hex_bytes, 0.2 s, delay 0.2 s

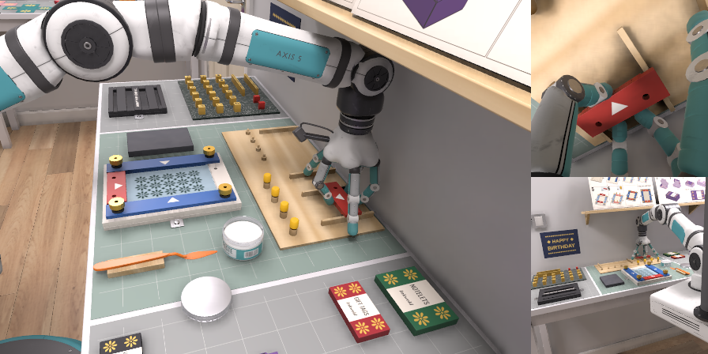R 179 438 619, 2 100 0, 95 -2 31, 36, tips 0 -26 147, 98 -32 141, 15 21 147, -15 21 147, -99 -32 140. Base. Camera 462, 3 55 84, 100 -6 0

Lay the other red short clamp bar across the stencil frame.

8227CE7D87AD8177ACDE18008008008117F47FA8008008007F4807807800800800800800800
